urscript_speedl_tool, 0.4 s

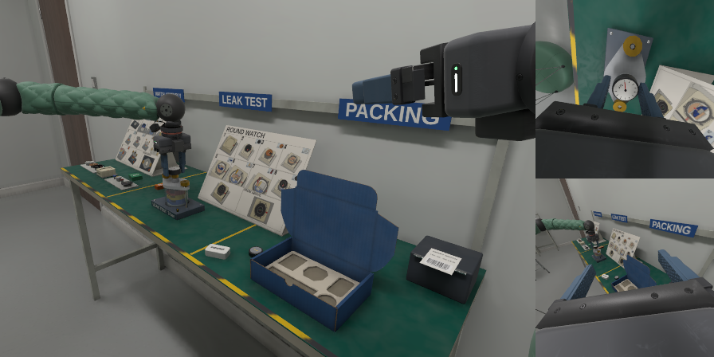R 148 2 308, -19 11 98, 97 -15 21, 110. L -314 299 986, -5 100 5, 71 0 70, 49. Base. Camera 438, 0 31 95, 100 -1 0

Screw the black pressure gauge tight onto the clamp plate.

speedl(in_tool([0.001, -0.001, 0.000, 0.00, 0.00, 0.00]), a=5) # right
rq_move(0) # right
speedl(in_tool([-0.003, 0.002, 0.001, 0.04, -0.15, -0.84]), a=5) # left
rq_move(143) # left
set_base([0.000, 0.000, 0.000])
